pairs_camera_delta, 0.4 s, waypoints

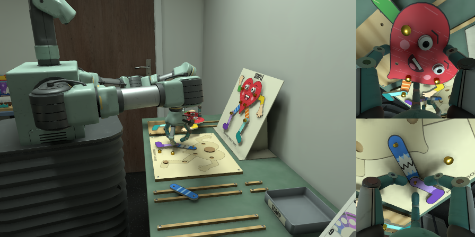R -10 105 1119, 0 95 32, -97 8 -24, 38, tips 0 -27 133, 23 14 132, -24 13 133. L 46 -10 1340, 1 95 32, 99 -5 14, 119, tips 0 70 147, 58 -30 148, -58 -31 148. Base. Camera 477, 0 -95 -32

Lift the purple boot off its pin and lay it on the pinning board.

R: position x=+0 y=+13 z=+5 rotation rx=-0.4 ry=+0.1 rz=-0.3 thumb thumb_x=+0 thumb_y=+0 thumb_z=+0 index index_x=+0 index_y=+0 index_z=+0 middle middle_x=+0 middle_y=+0 middle_z=+0 | L: position x=+0 y=+0 z=+0 rotation rx=-0.1 ry=+0.0 rz=+0.0 grip=-15 thumb thumb_x=+1 thumb_y=-15 thumb_z=+2 index index_x=-17 index_y=+13 index_z=+1 middle middle_x=+16 middle_y=+12 middle_z=+1
